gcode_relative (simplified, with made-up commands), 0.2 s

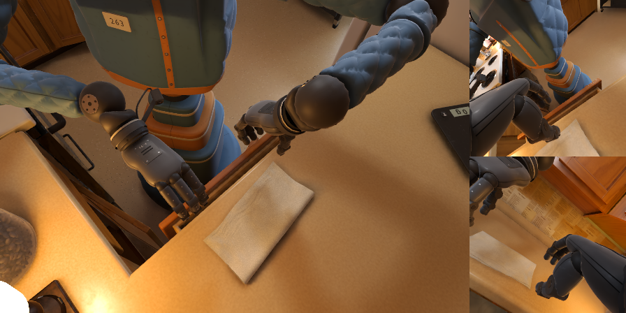R 511 215 1029, 29 41 -86, 50 70 50, 48, tips 17 14 123, 27 79 124, 6 79 125, -16 80 121. L 361 348 1029, 10 13 -99, 57 80 16, 50, tips 17 -14 123, 27 -80 124, 6 -80 125, -16 -80 121. Camera 685 311 1551, -46 -4 -89, -18 98 4

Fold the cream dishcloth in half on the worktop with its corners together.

T1 G91 G1 X-3.0 Y-3.5 Z5.6 A0.0 B0.0 C0.0 S56.5
T1 M100 (thumb) 0.0 -2.4 0.0
T1 M100 (index) 0.5 2.3 0.0
T1 M100 (middle) 0.0 2.4 0.0
T1 M100 (ring) -0.7 3.2 0.0
T2 G91 G1 X-1.1 Y-1.6 Z4.8 A-1.1 B0.8 C0.0 S57.2
T2 M100 (thumb) 0.0 3.1 0.0
T2 M100 (index) -0.4 -3.0 0.0
T2 M100 (middle) 0.0 -2.4 0.0
T2 M100 (ring) -0.1 -2.5 0.0
